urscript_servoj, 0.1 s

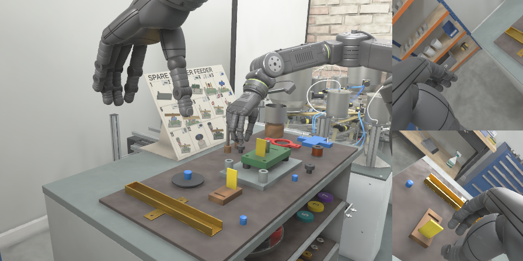R joints 98 32 -101 103 114 -42 -28, 462 25 141, 0 9 -100, 2 100 9, 20, tips 12 23 105, 20 55 106, 5 56 105, -8 33 55, -18 33 49. L joints 60 131 -39 122 119 -64 3, 300 455 324, 0 0 -100, -100 0 0, 81, tips 13 10 103, 18 -89 104, 3 -90 105, -11 -90 102, -24 -88 86. Torso joints 717. Base. Camera 29 688 397, 64 -71 -29, -75 -67 0
servoj([1.7064, 0.5615, -1.7696, 1.7966, 1.9848, -0.7382, -0.4965]) # right
rq_move(192) # right
set_thumb([0.012, 0.023, 0.105]) # right
set_index([0.020, 0.055, 0.106]) # right
set_middle([0.005, 0.056, 0.105]) # right
set_ring([-0.008, 0.033, 0.055]) # right
set_little([-0.018, 0.033, 0.049]) # right
servoj([1.0449, 2.2936, -0.6860, 2.1290, 2.0850, -1.1187, 0.0467]) # left
rq_move(0) # left
set_thumb([0.013, 0.010, 0.103]) # left
set_index([0.018, -0.089, 0.104]) # left
set_middle([0.003, -0.090, 0.105]) # left
set_ring([-0.011, -0.090, 0.102]) # left
set_little([-0.024, -0.088, 0.086]) # left
set_torso([0.717])
set_base([0.000, 0.000, 0.0000])

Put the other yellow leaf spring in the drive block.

servoj([1.6942, 0.4240, -1.7968, 1.7361, 1.9556, -0.6774, -0.4473]) # right
rq_move(191) # right
set_index([0.020, 0.056, 0.106]) # right
set_ring([-0.008, 0.033, 0.056]) # right
set_little([-0.017, 0.033, 0.050]) # right
servoj([1.0428, 2.2930, -0.6755, 2.1232, 2.0909, -1.1270, 0.0466]) # left
set_torso([0.714])
